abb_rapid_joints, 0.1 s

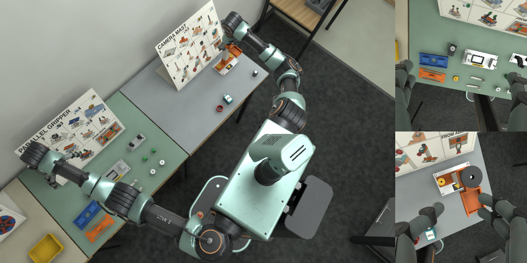R joints 16 57 87 41 -101 110, 469 -610 241, 4 -26 -96, -44 -87 22, 47, tips 0 -33 145, 12 31 147, -12 31 147. L joints 71 8 33 3 -105 83, 694 318 306, 0 0 -100, 0 -100 0, 126, tips 0 75 145, 12 -74 147, -12 -74 147. Torso joints 835. Base. Camera 156 247 1434, 16 -30 -94, -84 -54 3
T_ROB_R: MoveAbsJ [16.2,57.4,86.6,41.4,-100.5,109.6], vmax, fine, tool0;
T_ROB_R: g_MoveTo 46.8;
T_ROB_R: Set_thumb [0.0,-32.7,145.2];
T_ROB_R: Set_index [11.5,31.4,146.6];
T_ROB_R: Set_middle [-11.5,31.2,146.6];
T_ROB_L: MoveAbsJ [71.3,7.8,33.4,2.5,-104.8,83.3], vmax, fine, tool0;
T_ROB_L: g_MoveTo 126.1;
T_ROB_L: Set_thumb [0.0,75.1,145.5];
T_ROB_L: Set_index [11.5,-74.1,146.5];
T_ROB_L: Set_middle [-11.5,-74.1,146.5];
Set_torso [834.9];
Set_base [0.0,0.0,0.0];

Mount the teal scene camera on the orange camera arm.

T_ROB_R: MoveAbsJ [6.0,59.7,96.8,44.0,-97.0,112.2], vmax, fine, tool0;
T_ROB_R: g_MoveTo 47.2;
T_ROB_R: Set_thumb [0.0,-32.9,145.2];
T_ROB_R: Set_index [11.5,32.0,146.6];
T_ROB_R: Set_middle [-11.5,31.1,146.6];
T_ROB_L: MoveAbsJ [71.5,7.7,33.0,2.5,-104.6,83.2], vmax, fine, tool0;
Set_base [0.0,0.2,0.0];
